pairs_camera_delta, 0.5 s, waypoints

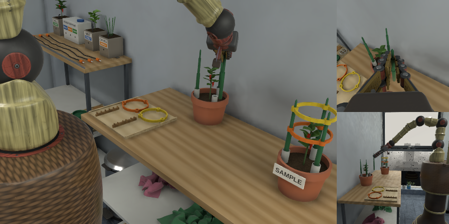R 198 -199 1278, 20 16 97, 96 16 -22, 9. Camera 1501, 3 -90 -44

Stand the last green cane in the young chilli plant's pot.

position x=-11 y=-18 z=+60 rotation rx=+0.0 ry=+0.3 rz=-0.6 grip=-9
